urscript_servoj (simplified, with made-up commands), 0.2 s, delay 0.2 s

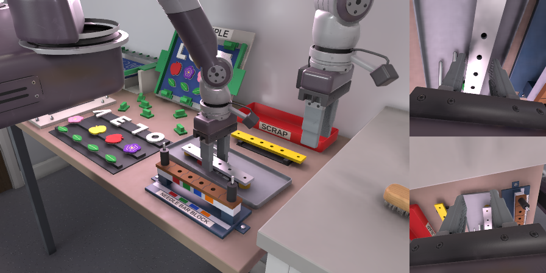R joints 34 16 64 69 0 32 -124, 371 -401 961, 0 0 -100, -100 0 0, 41. L joints -50 72 23 55 0 29 136, 366 -174 809, 0 0 -100, -100 7 0, 41. Torso joints 828. Base. Camera -152 -597 1239, 66 58 -48, 66 -75 1
right: servoj([0.5959, 0.2726, 1.1145, 1.2086, 0.0004, 0.5502, -2.1694])
right: rq_move(144)
left: servoj([-0.8694, 1.2599, 0.4012, 0.9595, -0.0014, 0.5130, 2.3691])
left: rq_move(145)
set_torso([0.828])
set_base([0.000, 0.000, 0.0000])

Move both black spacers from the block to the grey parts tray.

right: servoj([0.5845, 0.1458, 1.2195, 1.3623, 0.0008, 0.4185, -2.1585])
left: servoj([-0.8745, 1.0328, 0.4462, 1.1251, -0.0018, 0.5284, 2.3745])
set_base([0.000, 0.000, 0.0001])
